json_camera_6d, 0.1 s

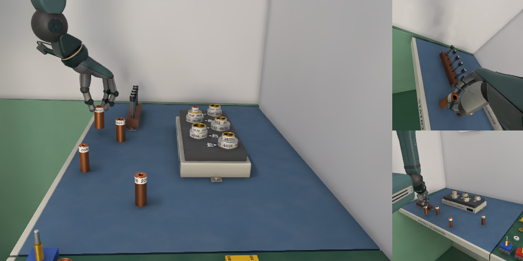R -257 -66 951, -4 94 34, 75 -19 63, 19, tips 15 31 125, 24 65 125, 7 64 126. Camera 356, 5 -94 -34
{"arm": {"position": [-0.257, -0.066, 0.951], "rotation": [-0.658, -0.284, 0.698, 0.752, -0.193, 0.630], "gripper": 0.019, "thumb": [0.015, 0.031, 0.125], "index": [0.024, 0.065, 0.125], "middle": [0.007, 0.064, 0.126]}}

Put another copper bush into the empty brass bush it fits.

{"arm": {"position": [-0.239, -0.095, 0.933], "rotation": [-0.631, -0.290, 0.720, 0.775, -0.182, 0.606], "gripper": 0.004, "thumb": [0.016, 0.039, 0.123], "index": [0.023, 0.060, 0.124], "middle": [0.007, 0.060, 0.124]}}
